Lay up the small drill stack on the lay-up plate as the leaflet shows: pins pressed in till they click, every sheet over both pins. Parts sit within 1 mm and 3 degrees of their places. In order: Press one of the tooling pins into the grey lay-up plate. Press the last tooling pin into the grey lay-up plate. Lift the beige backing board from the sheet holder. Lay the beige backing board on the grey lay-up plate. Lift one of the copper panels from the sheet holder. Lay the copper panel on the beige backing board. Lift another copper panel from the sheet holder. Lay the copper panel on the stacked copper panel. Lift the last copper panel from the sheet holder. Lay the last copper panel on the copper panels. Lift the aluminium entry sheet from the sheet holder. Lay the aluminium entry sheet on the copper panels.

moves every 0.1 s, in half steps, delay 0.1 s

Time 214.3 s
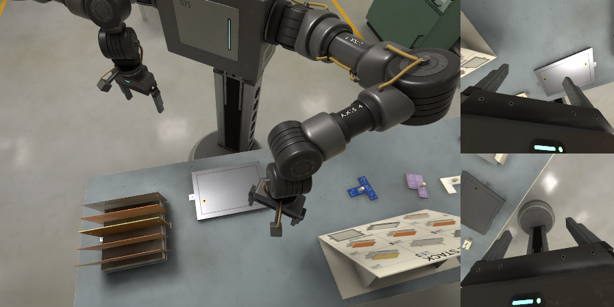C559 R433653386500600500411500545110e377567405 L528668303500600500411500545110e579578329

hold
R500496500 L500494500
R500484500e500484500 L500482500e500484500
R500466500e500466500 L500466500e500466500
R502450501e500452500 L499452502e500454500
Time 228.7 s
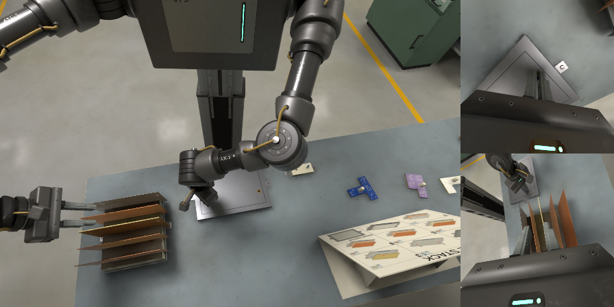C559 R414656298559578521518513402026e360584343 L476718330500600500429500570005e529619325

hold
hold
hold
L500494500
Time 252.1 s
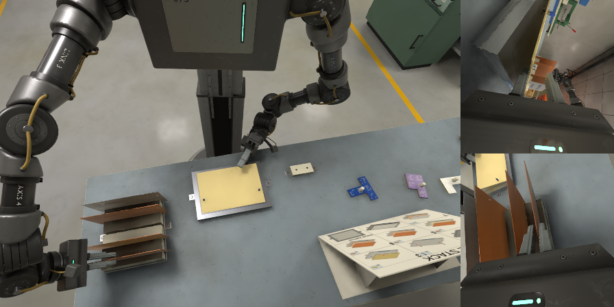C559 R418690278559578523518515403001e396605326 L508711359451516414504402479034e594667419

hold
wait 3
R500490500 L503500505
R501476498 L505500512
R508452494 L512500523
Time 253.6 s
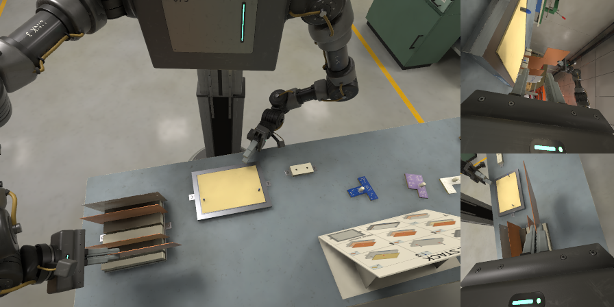C559 R436654276558578524517517403001e392576324 L513700362443499418502400500034e602663417

R565466541524508499500 L500434469460518501500
R564490557533512499500 L500434469462518499500e525486443
R564502564535514498500 L500436469463516500500e522484440
R564508567538514498500 L500436469463518500500
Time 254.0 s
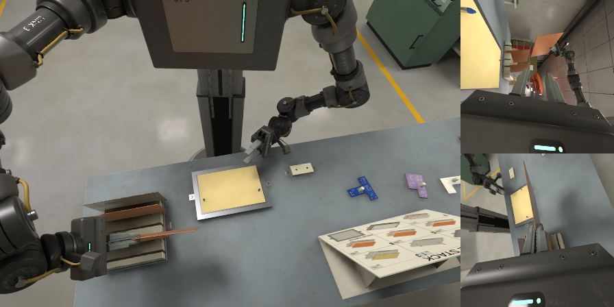C559 R450650286560572534510536407001e392577324 L513687356434478428504403526034e607660407

R564508567538512498500e499536502 L500438472463518500500
R565508568540512499500e500540500 L501446474469516500500
R567508567538514498500e493548502 L501456480474512499500
R565508568540514499500e498560506 L500472487482508500500
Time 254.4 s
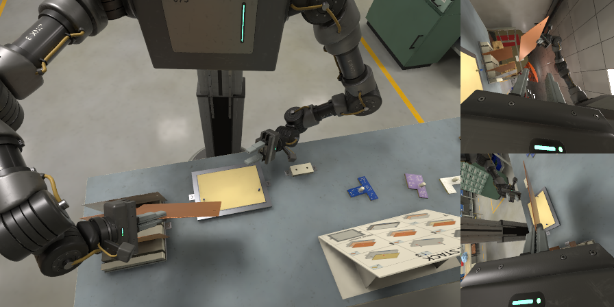C559 R463652300564561546501559420001e392586324 L514676351427464442507412546034e611657396

R562506566538514498500e496564505 L500486494
R564508567538514498500 L497494497
R564506564537514500500 L491494495
R557504556534512500500 L479490488
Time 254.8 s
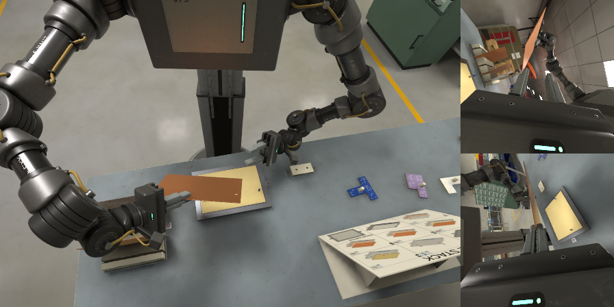C559 R476653313569548554494578438001e391599326 L513674349426462445508413549034e611656394

R548504546530510499500 L468484479
R530502530520506498500 L461480469
R514502514 L458478469
L464480475
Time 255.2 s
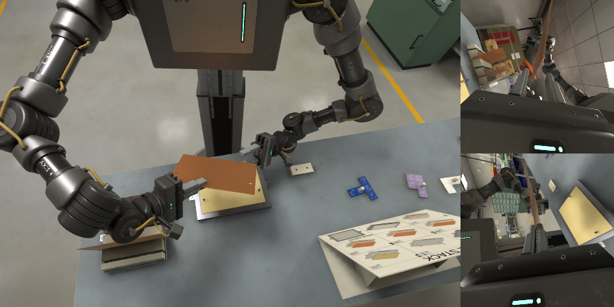C559 R483654320572540557491586450001e392607328 L506670344426462445508413549034e608658390

R502498501501500498500 L476486482
R502498501 L489494491
hold
hold
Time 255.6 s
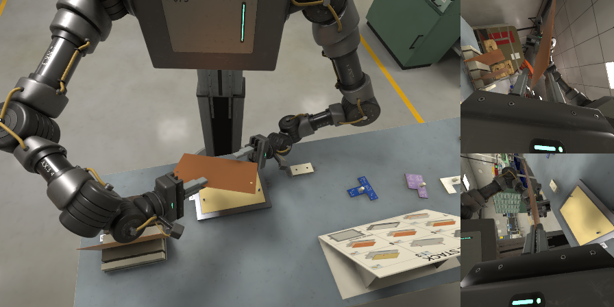C559 R483654320572539557492587451001e392608328 L502668342426462445508413549034e606658388

L500500500500500500466
hold
hold
hold
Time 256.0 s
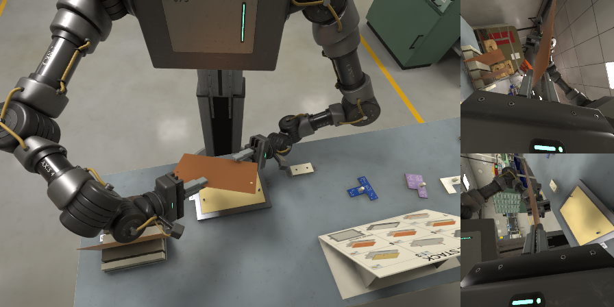C559 R483654320572539557492587451001e392608328 L502668342426462445508413549004e606658388

hold
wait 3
R499500502500500500525
hold
hold
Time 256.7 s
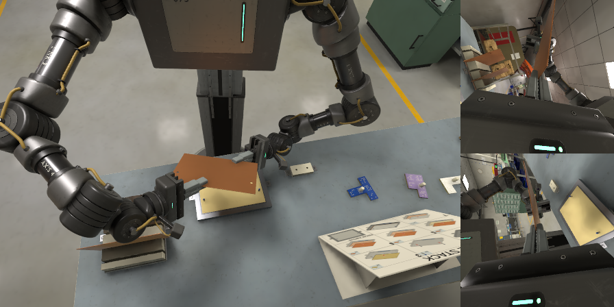C559 R483654320572540557492586450002e392608328 L502668342426462445508413549001e606658388

hold
hold
hold
R497496497
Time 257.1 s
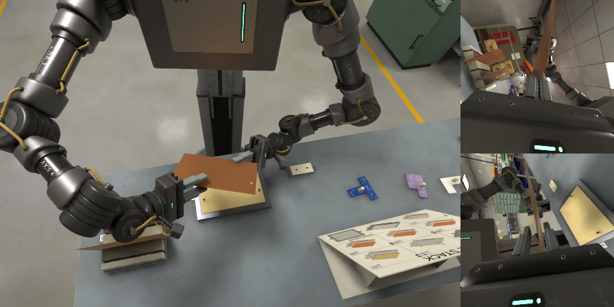C559 R483654320572539557492587451026e392608328 L502668342426462445508413549001e606658388

R489494491
R479488482 L500502503
R467482474 L502506504503498500500
R464480472 L502516510510494501500
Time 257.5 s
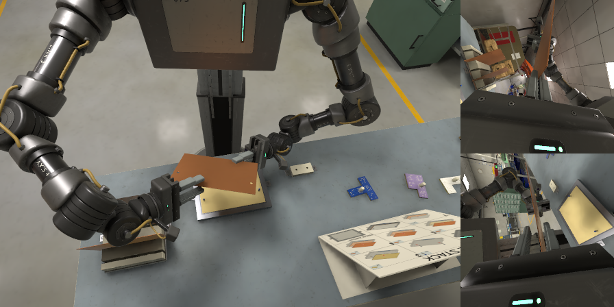C559 R479652317572539557492587451026e391604327 L502669342426462444508413548001e606658389

R471484478 L506530515520490501500
R483490489 L506546524528488500500
R493494496 L508554528533484502500e487518547
L508558528536482501500
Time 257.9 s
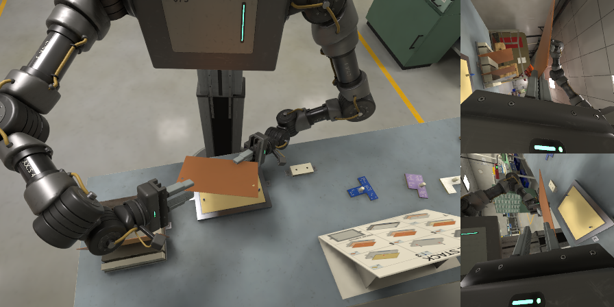C559 R475649313572539557492587451026e391601327 L504677346431473432504406533001e604661397

L508560528536482501500
L510558529536484501500
L510560532536484501500
L511558530537484500500
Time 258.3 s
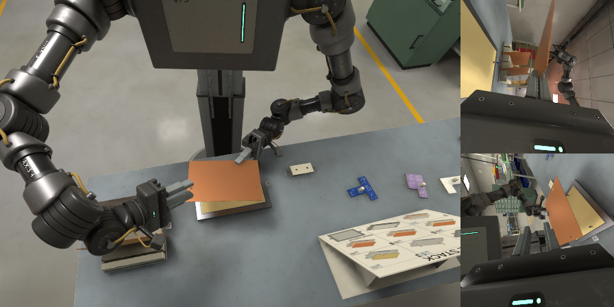C559 R475649313572539557492587451026e391601327 L506690352440492420503400508001e601664408

L511560530537482500500
L508558528533484502500e480508536
L506556524527488502500
L504546517517492501500
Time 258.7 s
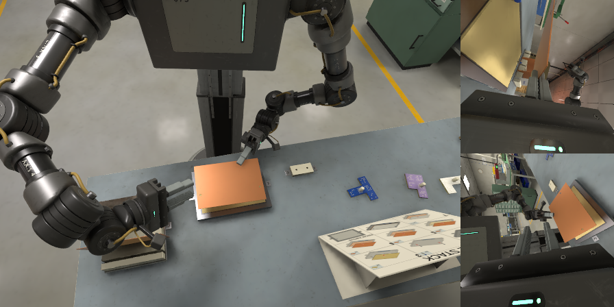C559 R475649313572539557492587451026e391601327 L507702357449512415503401484001e597666415

L504538508508496499500
L502526501
L500514500500500500500
hold
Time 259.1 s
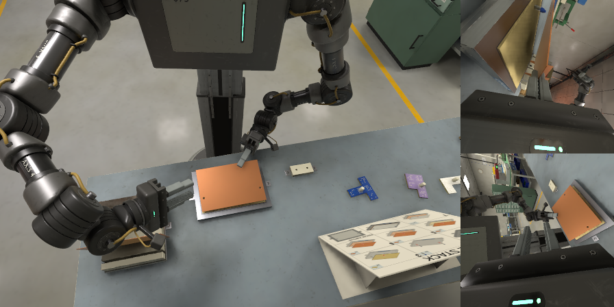C559 R475649313572539557492587451026e391601327 L508707358451515414504402480001e595667417

hold
L500500500
hold
hold
R488506495496498499500
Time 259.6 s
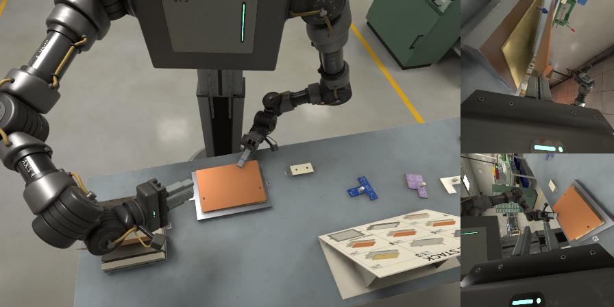C559 R475649313572539557492587451026e391601327 L508708358451515414504402480001e595667417

R475512489489496501500
R450522479479492500500 L499502502
R431528470469490500500 L497504500
R418534464464488499500 L497506500
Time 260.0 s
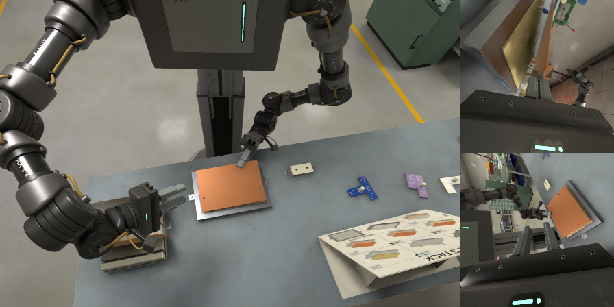C559 R466653310570547555495579439026e389596326 L508708358451515414504402480001e595667418

R413536460463486500500 L500506500
R413538460462486502500 L500508500
R414538459460486501500 L500510500
R413538460460486501500 L500508500
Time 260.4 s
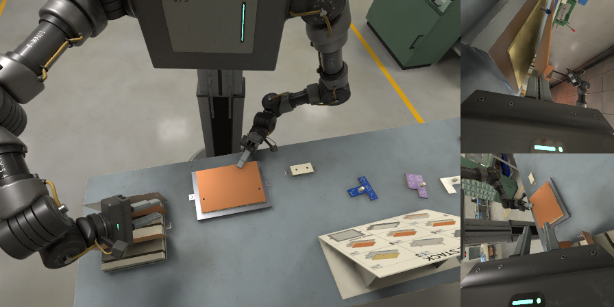C559 R449661301565560547502560420026e386589327 L508710358451515414504402480001e594667418

R413536460462486502500
R411536459462486502500 L500502500
R414536459460486501500
R417536459460486501500 L500502500
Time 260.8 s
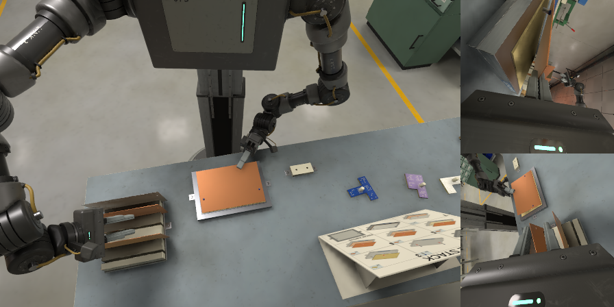C559 R431668293561571535510537408026e382587328 L508711358451515414504402481001e594667418

R420532461463488500500
R435526469472490500500
R451520477479494500500
R476510488489496501500
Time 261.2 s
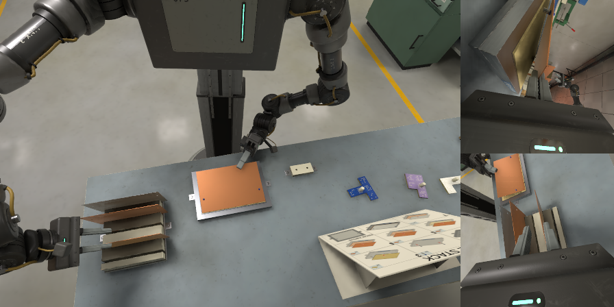C559 R418674287559577524517517403026e378587330 L508711358451515414504402481001e594667418

R491504495
R501500498
hold
hold
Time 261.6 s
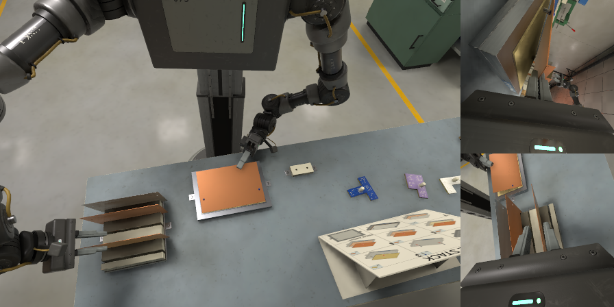C559 R417674286558578523518515403026e378587330 L508711358451515414504402480001e594667418

hold
R500508503 L500498500500500500530
R499520504
R498536506
R499546507
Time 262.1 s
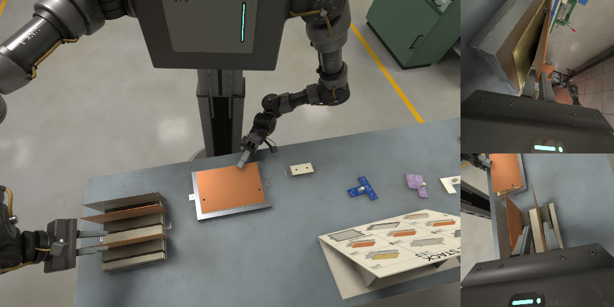C559 R416677287558578523518515403026e379590330 L508711358451515414504402480024e594667418

R498552509
R498550509497502500500
R498540506
R498530506
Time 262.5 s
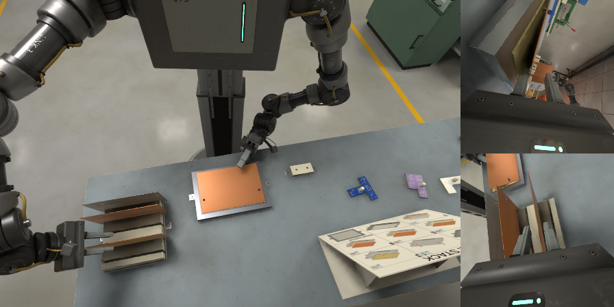C559 R416687288559578522518515403026e379597331 L508711358451515414504402480031e594667418

R500518503500500500500
hold
hold
R500500500
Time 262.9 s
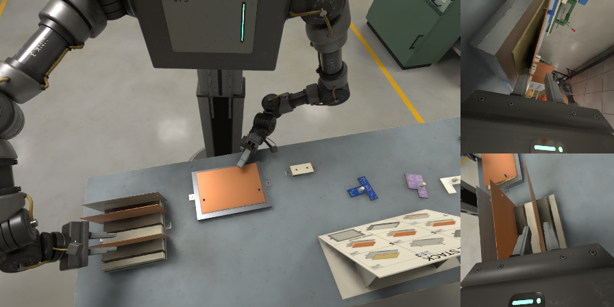C559 R416690289559578522517515403026e380598331 L508711358451515414504402480031e594667418

R500500500500500500474
hold
R500500500 L500500500
hold
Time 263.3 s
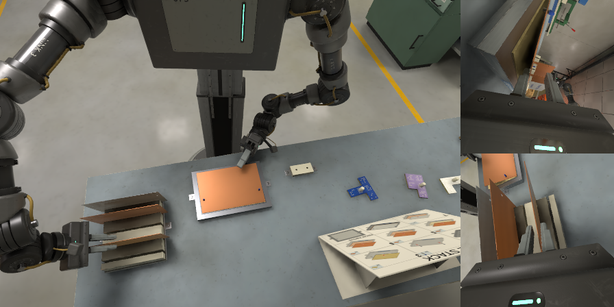C559 R416690289559578522517515403001e380598331 L508711358451515414504402480031e594667418

hold
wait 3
R500490500 L503500505
R501476498e490476499 L507500511
R507450495 L512500523
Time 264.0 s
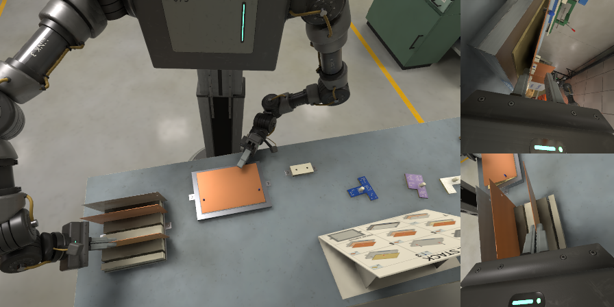C559 R416689288559578522517515403001e379597331 L508711359451515414504402480031e594667418

R515430494 L518498531
R533412492 L521496534497500500500
R548404496 L521490528494502500500
R558400497 L514474512484506500500e518492491
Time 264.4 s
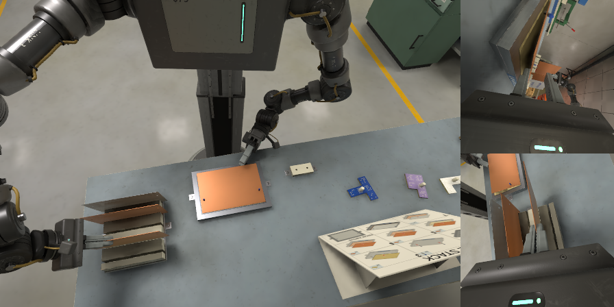C559 R421675287558578522517514403001e377586331 L511710365451514414504402481031e597665422

R561398496 L508458494476512501503
R564404499503500500500 L504444477469514500500
R563414503506502500500 L502438470466516500500
R565440516516504500500 L502436467463518500500
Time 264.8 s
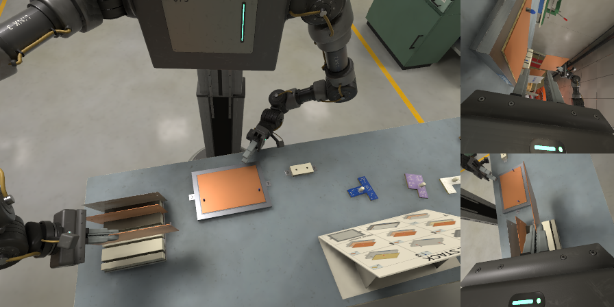C559 R433655287558578522517515403001e377575331 L513701363444500417503400498034e602663416

R566466530524508499500 L500434469460518501500
R569492542533510499500 L502434470463518500500
R567504548537512497500e520526488 L502434470463518500500e523482441
R565508550538514498500 L500436472463516500500
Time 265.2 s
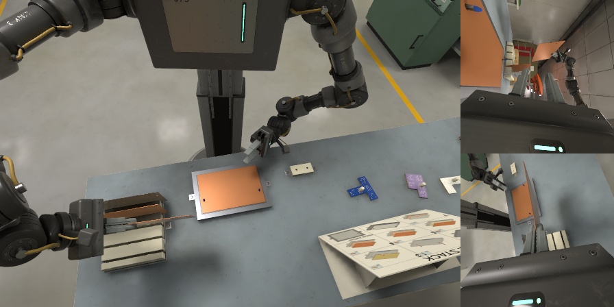C559 R447649293560573532511532406001e382577329 L513688357434480427504403524034e607660405

R567508551540514499500 L500438472463516500500
R568508550538514501500 L501446477469514500500
R568508550538514498500 L503456481474512499500
R568506550538512498500 L501474490484508500500
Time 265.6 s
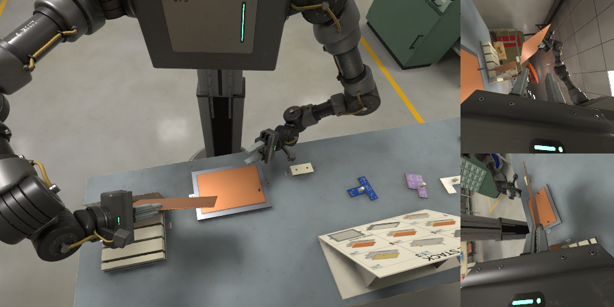C559 R460651303563563545502556417001e385586327 L513676351427465441507411545034e611656396

R567506551538514498500 L500488494492504501500
R567506548537514500500 L497496497
R568508550537514500500 L492494494
R560506543534512500500 L480488486
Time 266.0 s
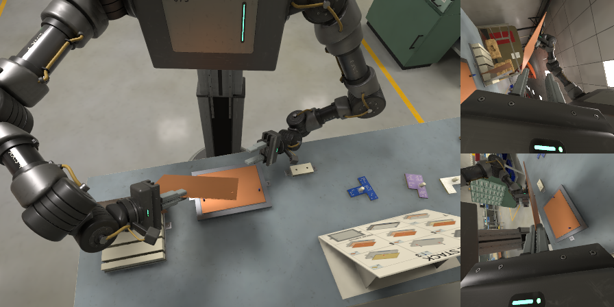C559 R474653313569550553495576435001e389598327 L513674350426461445508414550034e611656394

R548504536530510499500 L470484477
R532502521520506498500 L459480471
R515502510 L456478471e479508466
R505500504503502500500 L464480475
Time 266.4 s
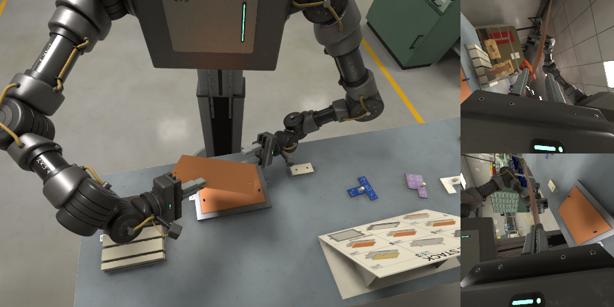C559 R483654319572540557492586450001e391606328 L507670345426461445509414550034e608657389

L475488484
R500498500501500498500 L488494492
hold
hold
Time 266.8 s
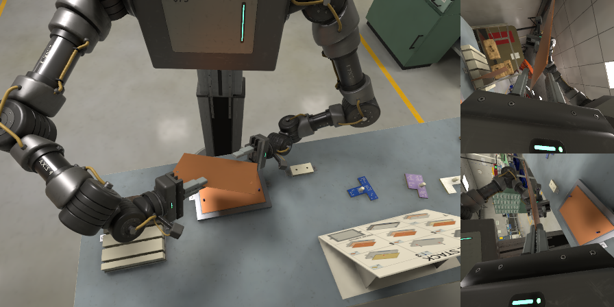C559 R483654320572539557492587451001e391606328 L502668342426461445509414550034e606658387

L500500500500500500466
hold
hold
L500500500
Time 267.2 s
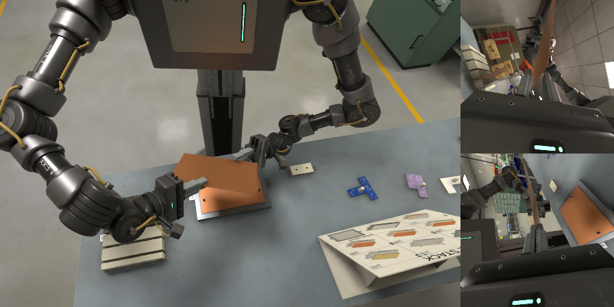C559 R483654320572539557492587451001e391606328 L502668342426461445509414549009e606658387

hold
hold
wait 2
R499500502500500500525
hold
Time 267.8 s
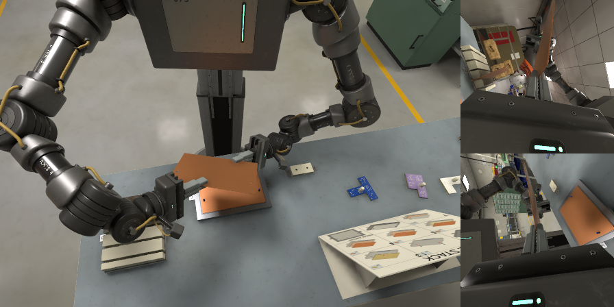C559 R483654320572539557492587451001e391606328 L502668342426461445508414549001e606658387

hold
hold
hold
hold
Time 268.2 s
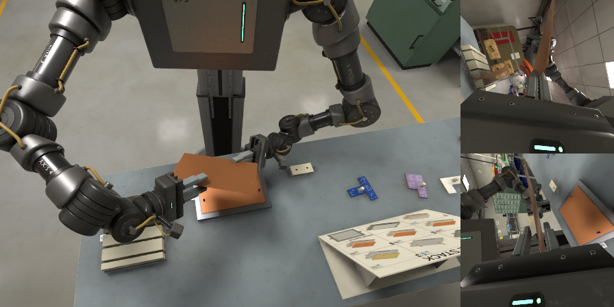C559 R483654320572539557492587451026e391606328 L502668342426462445508413549001e606658387

R497498497
R491494492
R477488483 L500502500500500500500
R465482473 L500506503503498500500
R464480472 L502516510510494501500
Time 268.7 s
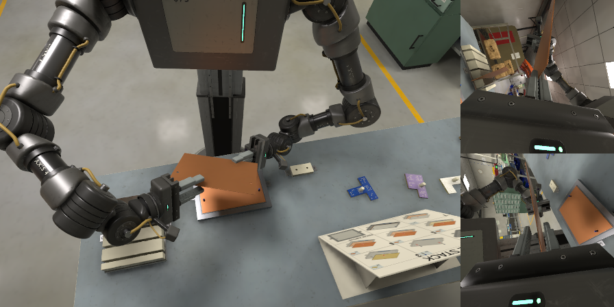C559 R479652317572539557492587451026e390603327 L502669342426462444508413549001e606658387

R471482478 L504532517520490501500
R483490489 L506546524528488500500
R493494496 L508554528533484502500
L511558530536482501500
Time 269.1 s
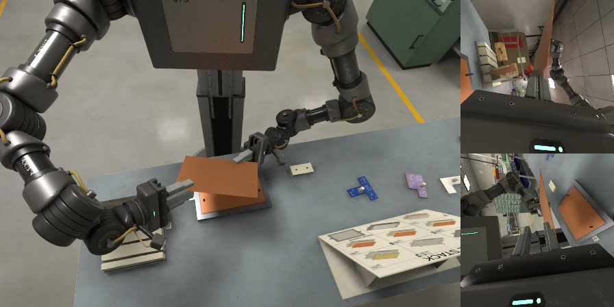C559 R475649313572539557492587451026e390599327 L504677346431473433505406533001e604661396

R500500500 L511562530538482501500
L510562529537484500500e483514548
L508560531536484501500e481514544
L510560532536482501500e481512547
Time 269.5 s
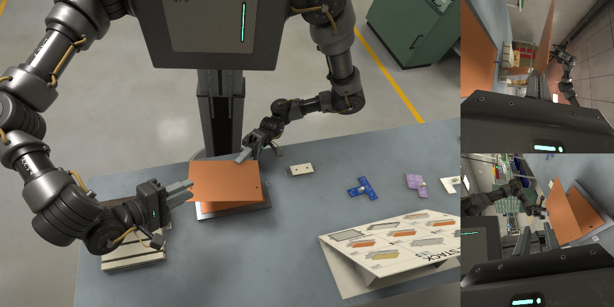C559 R475649313572539557492587451026e390599327 L506690352440492420503400508001e601664406

L510560532536482501500e480510549
L508558531531486500500
L508554525526488501500
L504546517517492501500
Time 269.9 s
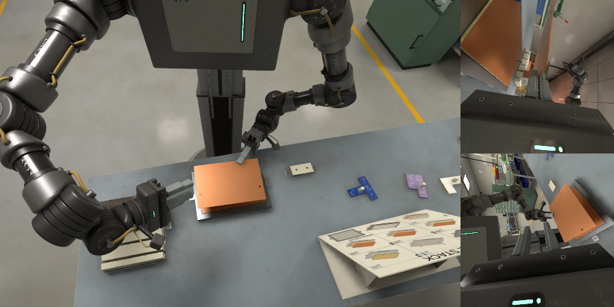C559 R475649313572539557492587451026e390599327 L508702358449511415503401486001e597666415

L502538507508496499500
L500526500
L500512500500500500500
L500504500
